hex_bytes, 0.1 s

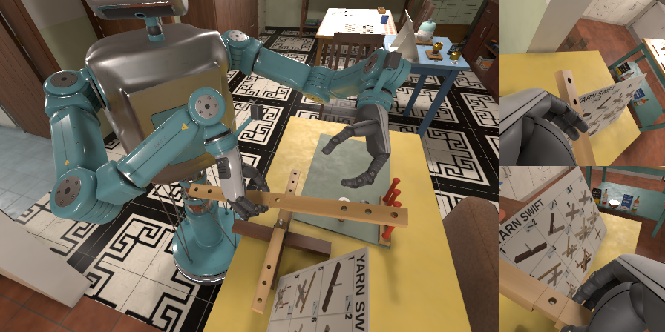R 12 408 324, 60 79 13, -26 34 -91, 24, tips 16 26 124, 22 65 125, 5 65 125. L 156 311 322, -85 28 -45, -52 -60 61, 55, tips 15 -12 124, 21 -82 126, 4 -81 125. Base. Camera 678, -3 69 72, 100 4 0

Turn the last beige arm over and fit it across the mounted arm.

7807BA8D974E7787BFE708008008008008008008008008007B882078483673D86A6D4800800800800800800800800800800800800
